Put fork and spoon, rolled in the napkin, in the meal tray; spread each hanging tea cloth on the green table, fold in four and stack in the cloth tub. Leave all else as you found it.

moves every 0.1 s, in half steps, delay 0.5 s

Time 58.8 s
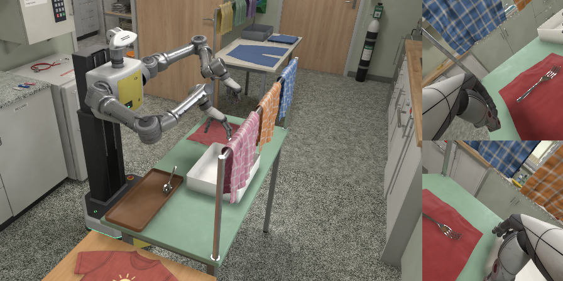C531 R518728650500600500594500466104t509490633i525612635m507612635r489613631e440693592 L540723727500600501408500540000t519456622i519443624m507453573r489456565e488667824

hold
hold
hold
R488496495t501506501i500498500m500497500r500496500
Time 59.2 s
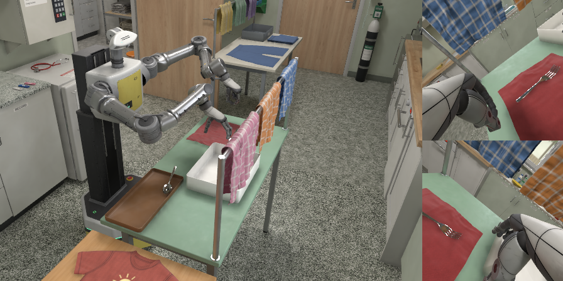C531 R518728652500600500594500467104t509490633i525612635m507612635r489613631e440693593 L541723729500600500408500540000t519456622i519443624m507453573r489456565e488667824

R477496493t501509501i500494500m500493500r500492500
R462492487500498500500t502512501i500491500m500490500r500490500
R453490484500496500500t502511500i500490500m500489500r500489500
R441488481500496500500t502510500i500490500m500489500r500489500
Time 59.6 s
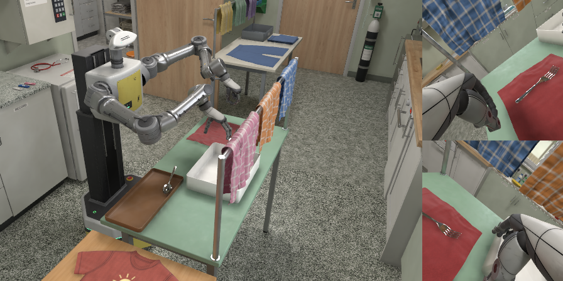C531 R518728651500600500594500466104t509490633i525612635m507612635r489613631e440693593 L541723729500600500408500540000t519456622i519443624m507453573r489456565e488667824

R434490477500496500500t502510500i500490500m500489500r500489500
R430490472500496500500t502510500i500489500m500489500r500489500
R430490466501496502500t502511500i500489500m500489500r500489500
R435490460501494502500t502510500i500489500m500489500r500489500
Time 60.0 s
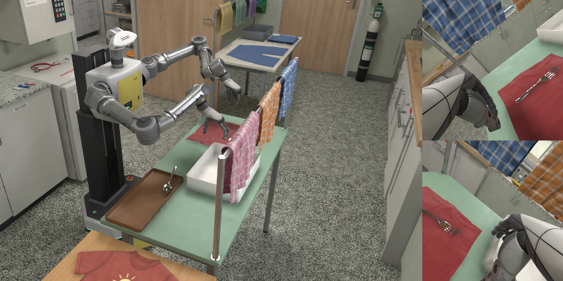C531 R513727650500600500595500467087t510501634i524604635m507604635r489604631e436692588 L541723729500600500408500540000t519456622i519443624m507453573r489456565e488667824

R441492454501494502500t501509500i500489500m500489500r500489500e438504459
R449494445500494500500t501509500i500489500m500489500r500489500
R455498439501494502500t501509500i500489500m500489500r500489500
R462498435t501509500i500495500m500495500r500496500
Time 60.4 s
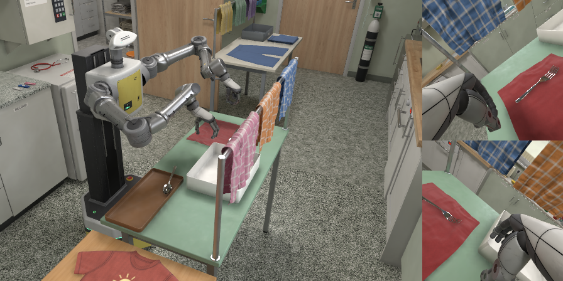C531 R500725645501600500595499470061t512513634i524591635m507590635r489590631e426691580 L541723729500600500408500540000t519456622i519443624m507453573r489456565e488667824

R466500433500496500500t500503500i500495500m500495500r500496500
R468502433500494500500t500503500i500497500r500498500
R468502433500494500500m500498500
R468502433500494500500t500507498i500495499m500498499
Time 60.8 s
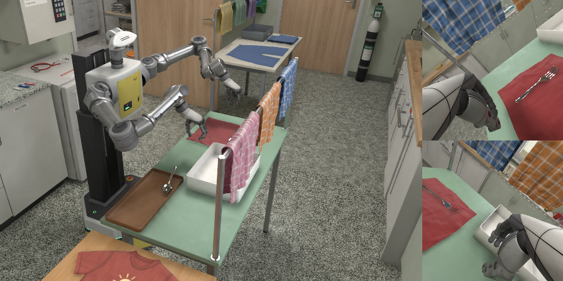C531 R489724635501600500597499474036t514524634i524577635m507577635r489577631e412691571 L541723729500600500408500540000t519456622i519443624m507453573r489456565e488667824

R466502433t500501500i500499500m500499500
R468504433500496500500t500503499i500498499
R468504435500494500500t499497501i500502500
R468506435500494500500
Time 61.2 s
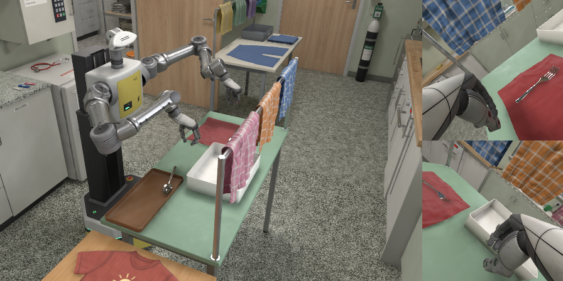C531 R482725622500600500598500478024t515530634i524571635m507570635r489571631e395689564 L541723729500600500408500540000t519456622i519443624m507453573r489456565e488667824

R468506435500496500500t500498501
R468508433500496500500
R470512434500494500500
R474524439
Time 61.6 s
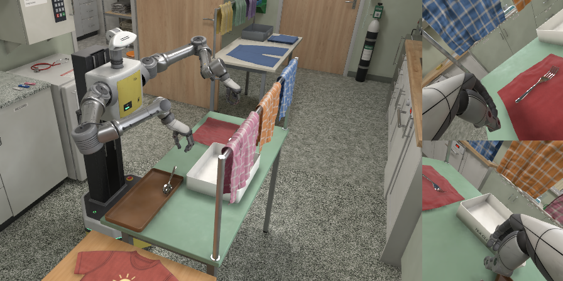C531 R476726608501600500598499481019t516533634i524568635m507569635r489571631e379687561 L541723728500600500408500540000t519456622i519443624m507453573r489456565e488667824

R479536448
R484544459
R490542470
R494534481
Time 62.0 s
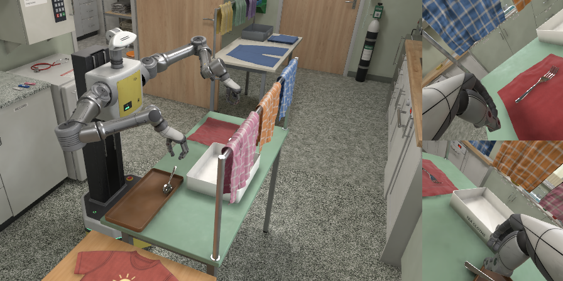C531 R470727594501600500599499485022t515531634i524570635m507569635r489571631e364684561 L541723728500600500408500540000t519456622i519443624m507453573r489456565e488667824

R496522489
R496512495
hold
hold
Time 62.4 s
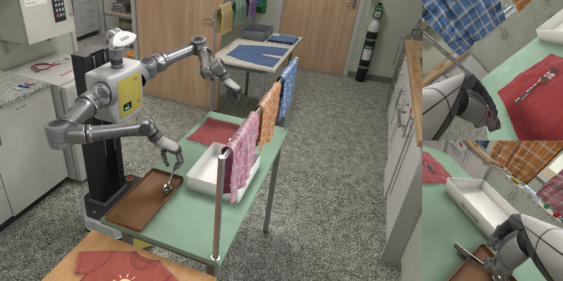C531 R466735583500600500599500487022t515531634i524570635m507569635r489571631e358684561 L541723728500600500408500540000t519456622i519443624m507453573r489456565e488667824

hold
R498502501
R498506501
R498514501 L498498501
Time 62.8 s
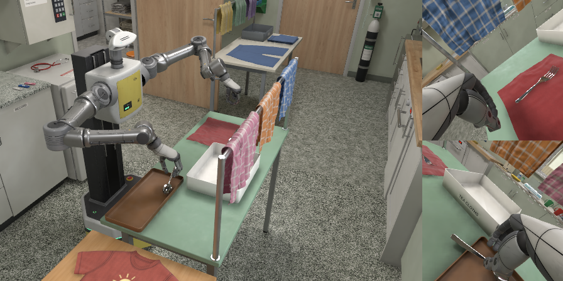C531 R465740581500600500599500486022t515531634i524570635m507569635r489571631e357685561 L541723728500600500408500540000t519456622i519443624m507453573r489456565e488667824

R498518501
R498524501
R498526501
R498526501
R498522501
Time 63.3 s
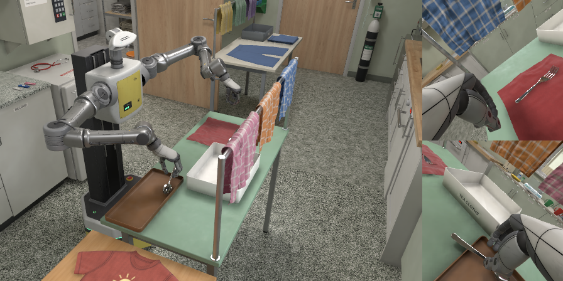C531 R465741581500600500599500486022t515531634i524570635m507569635r489571631e357686561 L541723728500600500408500540000t519456622i519443624m507453573r489456565e488667824

R498516501
R498510501
hold
R499500503
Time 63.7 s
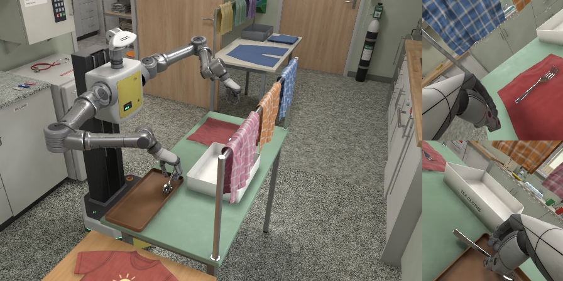C531 R465746581500600500599500486022t515531634i524570635m507569635r489571631e357688561 L541723728500600500408500540000t519456622i519443624m507453573r489456565e488667824

hold
hold
Rt500502500m500498500r500499500
Rt501506500i500497501m500495500r500496500
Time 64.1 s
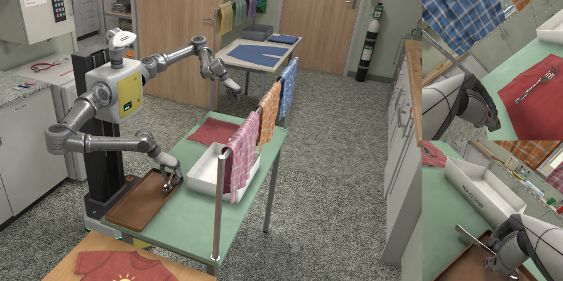C531 R465749581500600500599500486022t515531634i524570635m507569635r489571631e357689561 L541723728500600500408500540000t519456622i519443624m507453573r489456565e488667824

hold
Rt501505500i500496500m500495500r500496500
Rt501505500i500494500m500495500r500496500
Rt501504500i500494500m500495500r500496500
Rt501504500i500494500m500495500r500496500
Rt501504500i500493500m500495500r500496500
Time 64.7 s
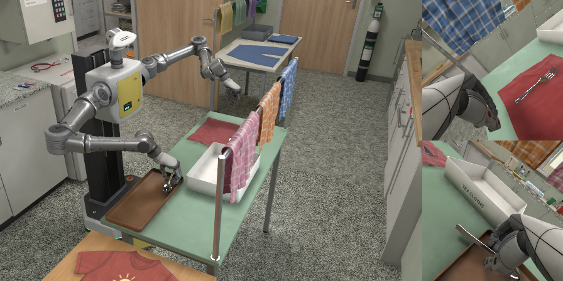C531 R465749581500600500599500486017t516535634i525569636m507566635r489568631e357689561 L541723728500600500408500540000t519456622i519443624m507453573r489456565e488667824

Rt501504500i500494500m500495500r500496500
Rt501504500i500495499r500496500
Rt500505498m500499499r500493500
Rt501511495i499495497m500499498r500493500
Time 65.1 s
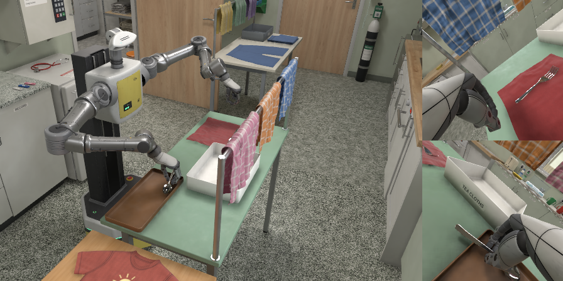C531 R465749581500600500599500486005t517540634i525562636m507560635r489564631e357689561 L541723728500600500408500540000t519456622i519443624m507453573r489456565e488667824

Rt502515494i498493497m500498498r500498499
Rt501512495r500497499
R498492501t501511496i499493497r500498499
R498484501t501510496r500499500
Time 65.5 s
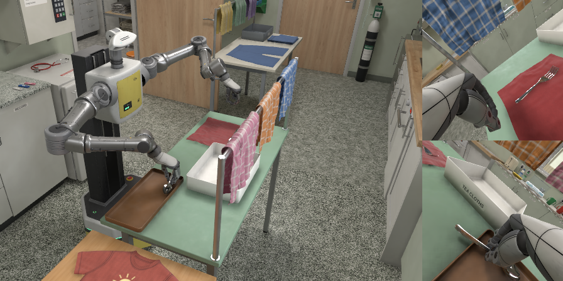C531 R465749581500600500599500486000t517542635i525557636m507556636r489559631e357689561 L541723728500600500408500540000t519456622i519443624m507453573r489456565e488667824

R498478501t501510496r500499499
R499478503t501510496
R499478503t501510496
R498478501t501510496
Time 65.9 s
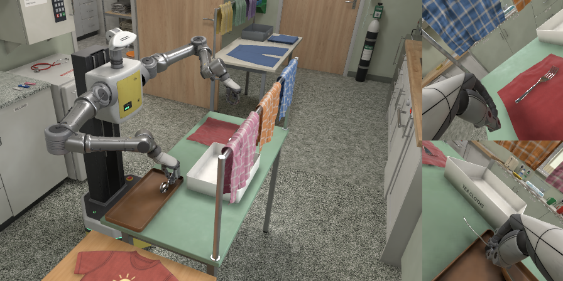C531 R465749581500600500599500486000t518547633i524557635m507555634r489555631e357689561 L541723728500600500408500540000t519456622i519443624m507453573r489456565e488667824

R498480501t501510496
R498482501t500510496r500501500
Rt500505498i498496498r500501501
Rt500502499i499498499m499500500r500502501
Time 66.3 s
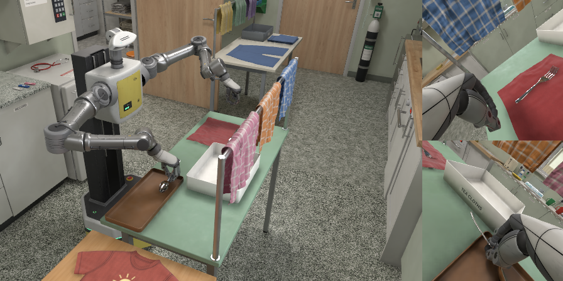C531 R465746581501600500599499486000t518547633i525556635m507555634r489554630e357687561 L541723728500600500408500540000t519456622i519443624m507453573r489456565e488667824

hold
Rt500503499
Rt500503499
R496498501t500503499
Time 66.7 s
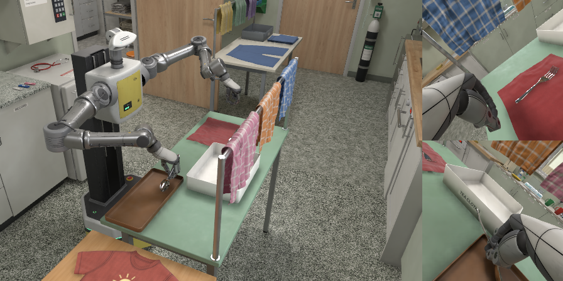C531 R465742581500600500599500486000t518547633i525556635m507555634r489554630e356686561 L541723728500600500408500540000t519456622i519443624m507453573r489456565e488667824

R492500502500502500500t500503499
R489502504500504500500t500503499
R487506504500508500500t500503499
R482508504500510500500t500503499i499497499
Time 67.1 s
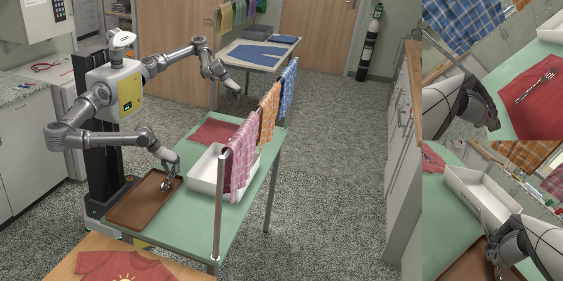C531 R465742581500600500599500486000t518546633i525557635m506555634r489556631e356686561 L541723728500600500408500540000t519456622i519443624m507453573r489456565e488667824

R480510504500510500500
R480510504500512500500t500504499
R480512504500512500500t500504499i499496499
R482512504500510500500t500505499
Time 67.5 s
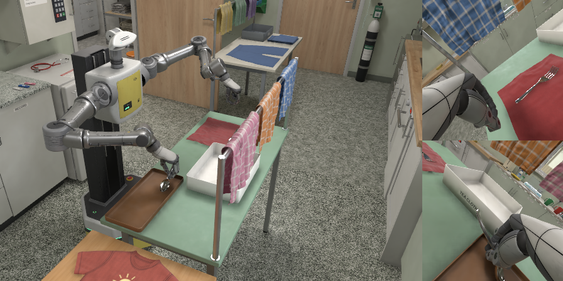C531 R464743581500600500599500484000t518546633i525557635m506555634r489556631e355685561 L541723728500600500408500540000t519456622i519443624m507453573r489456565e488667824

R482512504500510500500t500505499m500499500r500499500
R482514504500510500500t500507498i499495498
R482514504500508500500t500507498
R484512503500506500500t500508497i499494498m500498499r500498499
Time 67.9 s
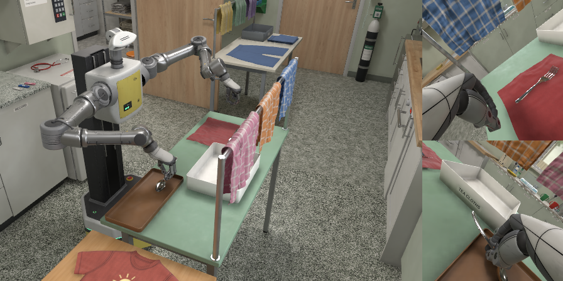C531 R460745582500600500597500476000t518546633i525557635m506555634r489556631e353684562 L541723728500600500408500540000t519456622i519443624m507453573r489456565e488667824

R486510502500506500500t500508497
R490508503501506502500t500508497
R492504502t500508497i499493497
Rt500508497
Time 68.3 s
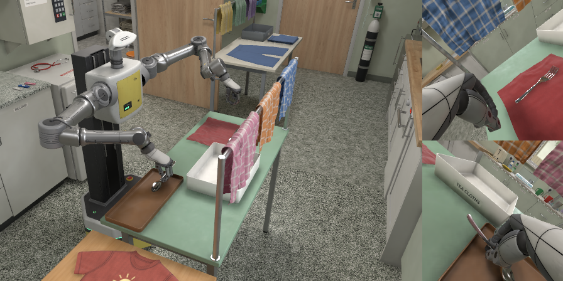C531 R457748582501600500595500470000t518546634i525557635m506555635r489556631e351683562 L541723728500600500408500540000t519456622i519443624m507453573r489456565e488667824

Rt500508497
Rt500509497
Rt500509496
Rt500507497i498495498
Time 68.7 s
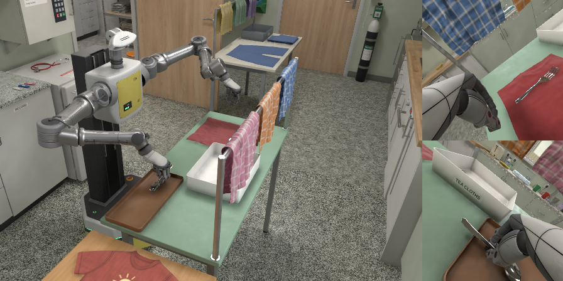C531 R455751582500600501594500466000t518547633i525557636m506555634r489554631e350683562 L541723728500600500408500540000t519456622i519443624m507453573r489456565e488667824

Rt500502499i499498499m500499500
Rt500499500i501500500m500501500r500501500
Ri501501500
Rt500499500i500501500m500502500r500502500
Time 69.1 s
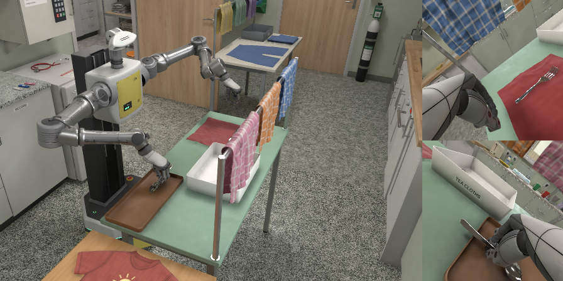C531 R454751582500600500594500466000t518547633i525556635m506555634r489554631e350683562 L541723728500600500408500540000t519456622i519443624m507453573r489456565e488667824

Rt500499500m500502500r500502500
Rt499496500i500503500m500505500r500505500
Rt499492501i500507500m500508501r500509501
Rt498488501i500510500m500511501r500509500
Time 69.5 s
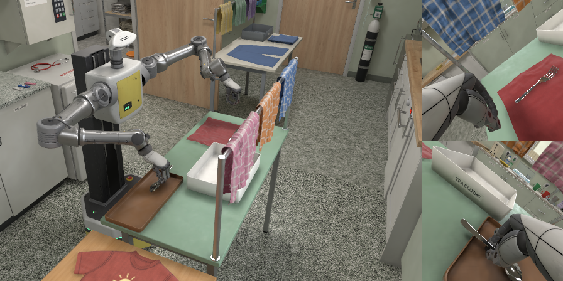C531 R454751582500600501594500466000t518546633i526557635m506555634r489554631e350683562 L541723728500600500408500540000t519456622i519443624m507453573r489456565e488667824

Rt498487501i499512500m500512501r500509500
Rt498490500i499509500m500510500r500510500
Rr500509501
hold
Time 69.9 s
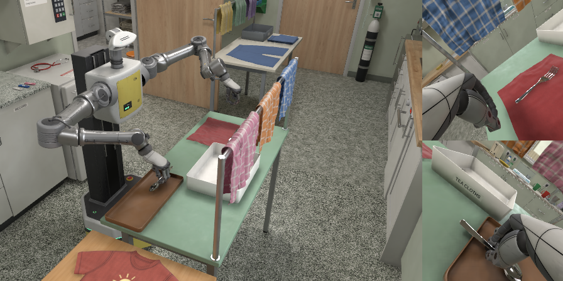C531 R454751582500600500594500466000t517543633i525559635m506559634r489558630e350683562 L541723728500600500408500540000t519456622i519443624m507453573r489456565e488667824

hold
hold
hold
hold
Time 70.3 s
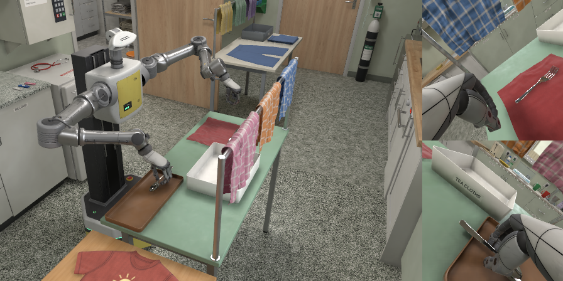C531 R454751582500600500594500466027t515529634i525572635m506572635r489570631e350683562 L541723728500600500408500540000t519456622i519443624m507453573r489456565e488667824

hold
R501498502501500502500t501504500i500497500m501497500r500496500
R501498502502502506500t501505500i500496500m501495500r500494500
R503498503504502513500i500496500
R506496504506502519500t500501500i500499500m499500500
R508494504507502523500t500505499i500497500m500499500
R508496504510504524500t500501500i500498500m500498500
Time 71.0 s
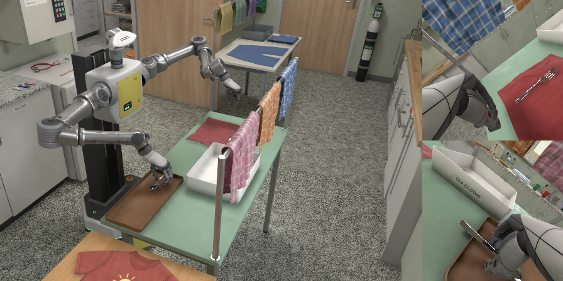C531 R455751582499600501594501466028t515529634i524573635m506573635r489574632e350683562 L541723728500600500408500540000t519456622i519443624m507453573r489456565e488667824

R508496504511504526500t500503499m500498499
R508494504509502527500t500498501m500499500
R508494506509502527500
R508494506509504527500
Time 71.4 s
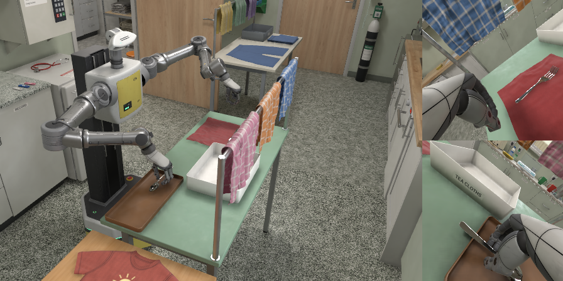C531 R455750583487599505592514465021t516533634i524569635m506570635r489568632e356686561 L541723728500600500408500540000t519456622i519443624m507453573r489456565e488667824

R506496506511504528500
R506496504511502528500
R508496506509502527500
R508496506509502527500
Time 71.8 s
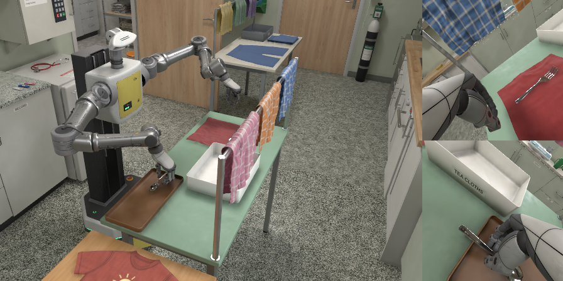C531 R456750584469594512587533464018t516534634i524567635m507568635r489568632e366691561 L541723728500600500408500540000t519456622i519443624m507453573r489456565e488667824

R506496504508502525500
R505496503507502521500
R503498503505502515500
R501498504503502510500
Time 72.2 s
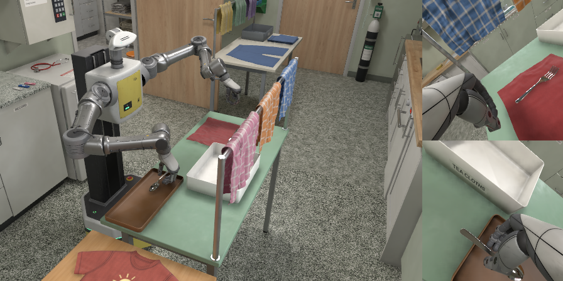C531 R457749585452585520578552466019t516533635i524567635m507568635r489568632e378694561 L541723728500600500408500540000t519456622i519443624m507453573r489456565e488667824

hold
hold
R498500501500500500500
hold
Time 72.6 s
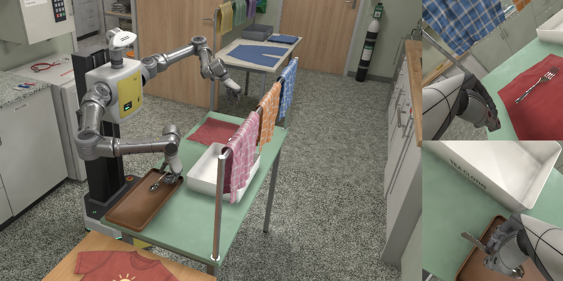C531 R458748586440576526569565468019t516533635i524567635m507568635r489568632e386696563 L541723728500600500408500540000t519456622i519443624m507453573r489456565e488667824

Rt500503500i500499500m500499500r500498500
Rt501506500i500496500m500495500r500494500
hold
Rt501505500i500495500m500495500r500494500
Rt501505500i500495500m500495500r500494500
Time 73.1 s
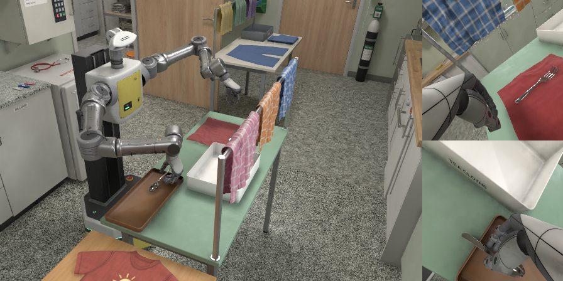C531 R458748586439574526567567468019t516533635i524567635m507568635r489568632e388696563 L541723728500600500408500540000t519456622i519443624m507453573r489456565e488667824

Rt501505500i500495500m500495500r500494500
Rt501505500i500495500m500495500r500495500
Rt500500499i500495500m500495500
Rt501507497i500497498m500499499r500497500
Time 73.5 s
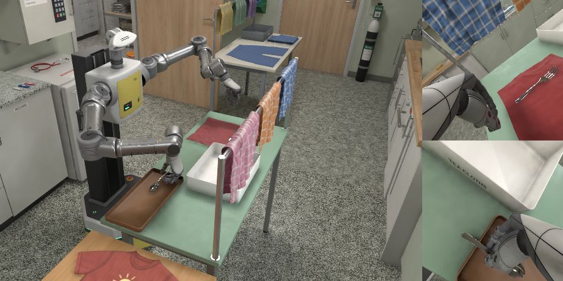C531 R458748586439574526567567468009t516538635i524564635m507564635r489563632e388696563 L541723728500600500408500540000t519456622i519443624m507453573r489456565e488667824

Rt502518493i498492496m500497498
Rt503529488i498488494m499495496
Rt503528488i497487494r500496498
Rt503527488i497486494m499494497
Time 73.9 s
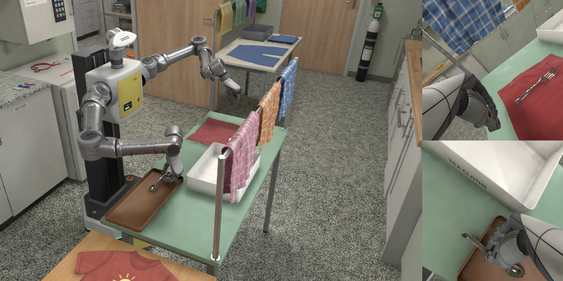C531 R458748586439574526567567468002t517541635i525559636m507559636r489557632e388696563 L541723728500600500408500540000t519456622i519443624m507453573r489456565e488667824

Rt503526489m500493497r500495497
Rt502525488r500496498
Rt502526488r500498499
Rt502526488i499485493r500499500
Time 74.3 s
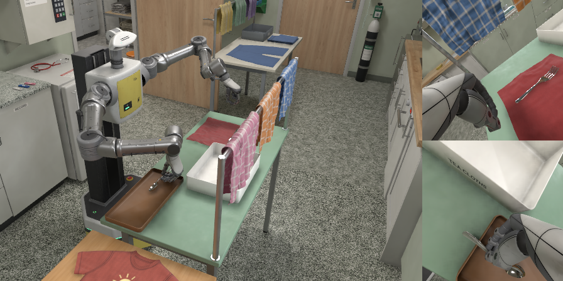C531 R458748586439574526567567468000t518544634i525558635m506558635r489555632e388696563 L541723728500600500408500540000t519456622i519443624m507453573r489456565e488667824

R498498501t502526488m499493496
R498492501501500502500t502526488
R498484501t502525488
R499478503501500504500t502525488
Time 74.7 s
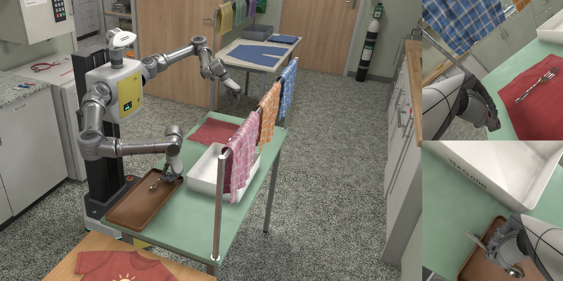C531 R458748586439574526567567468000t518545634i523558635m507558635r489552630e388696563 L541723728500600500408500540000t519456622i519443624m507453573r489456565e488667824

R499474503t502525488i497486494
R501474502501500504500t502525488
R498474501501500504500t501525488
R498476501501500504500t501525489
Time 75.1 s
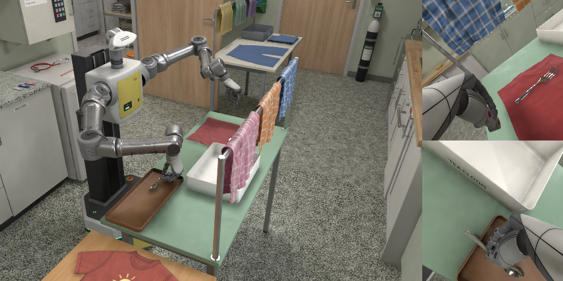C531 R458747586438574527567567468000t518545634i525558635m506558635r489553631e388695563 L541723728500600500408500540000t519456622i519443624m507453573r489456565e488667824

R498478501501500504500t501525489i497485493e509482501
R498486501t501525489e509486501
Rt501525489
Rt501525488
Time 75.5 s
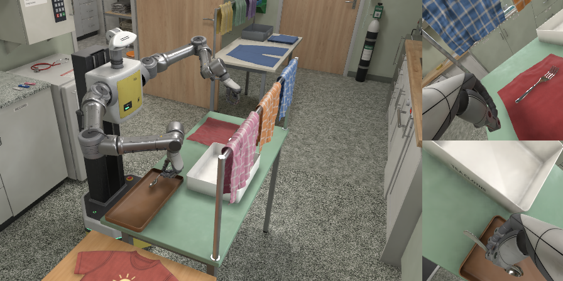C531 R458742586436572527565569469000t518545634i525558635m506558635r489553631e390693563 L541723728500600500408500540000t519456622i519443624m507453573r489456565e488667824

Rt501525488
Rt501525488 B500501500
Rt501525489 B502509500
Rt500525489 B504523499
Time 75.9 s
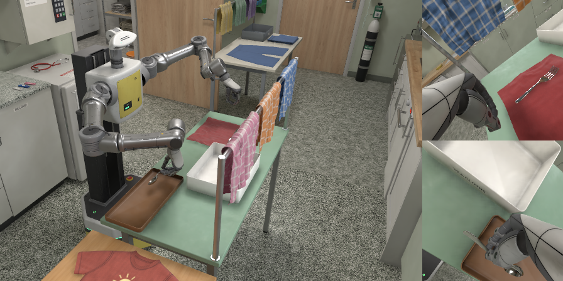C531 R458739586435571528563571469000t518545634i524558635m506558635r489553631e390691563 L541723728500600500408500540000t519456622i519443624m507453573r489456565e488667824

R502496506t500525489 B507539499
Rt500525489 B509550499
Rt500525489 B510556499
Rt500525489 B510554499
Rt500525489 B508546499
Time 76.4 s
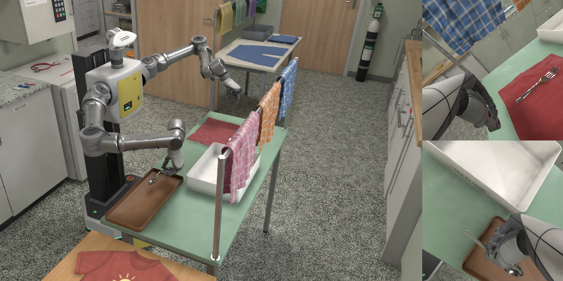C531 R460739588435571528564571469000t518545634i524558635m506558635r489553631e392691566 L542722730501600501408500540000t519456622i519443624m507453573r489456565e490667827

Rt500525489 B506532499
Rt500525489 B503517499
Rt500525489
Rt499525489
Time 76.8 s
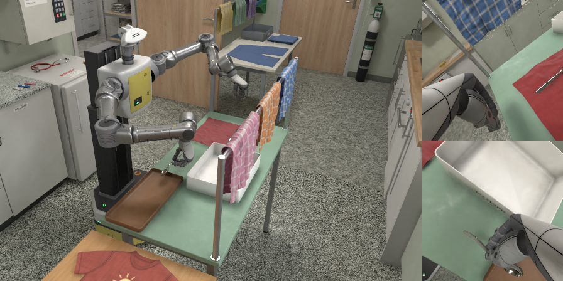C531 R472739608435571528563571469000t518545634i524558635m506558635r489553631e404691585 L555723750500600500408500540000t519456622i519443624m507453573r489456565e502667845

Rt499525489
Rt499525489
Rt499525489
Rt499525489m500492496
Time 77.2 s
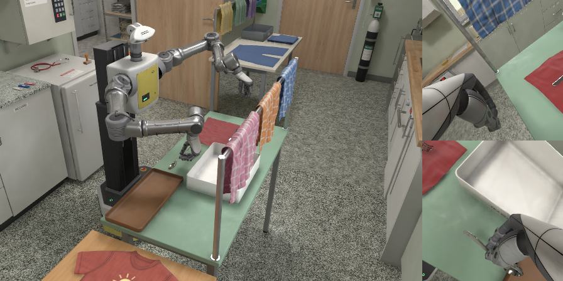C531 R477739615435571528563571468000t518545634i524558635m506558635r489553631e408691592 L560723757500600500409500540000t519456622i519443624m507453573r489456565e508667852

Rt499525489
Rt499525489
Rt499525489
Rt499525489
